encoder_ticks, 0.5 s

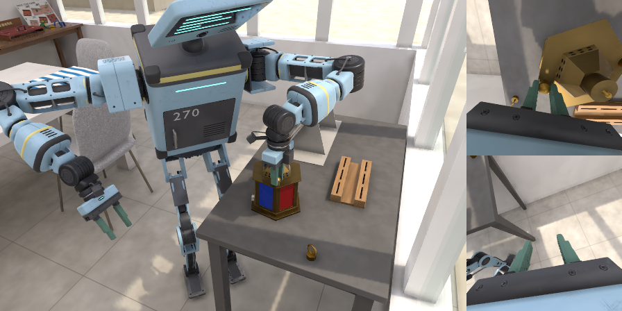R joints 32 98 -41 133 -121 26 18, 381 -346 100, 47 35 -81, 59 -81 0, 50. L joints 121 38 -103 118 -90 80 -68, 427 146 163, 1 0 -100, -55 84 -1, 22. Torso joints 426. Base. Camera 1166 -259 806, -79 28 -55, 36 93 -4
2414,3159,1578,3566,676,2339,2252,50,3426,2485,876,3386,1024,2954,1273,22,426,0,0,2048

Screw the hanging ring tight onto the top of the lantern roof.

2414,3158,1578,3565,676,2339,2253,50,3423,2484,876,3386,1023,2953,543,11,427,0,0,2048
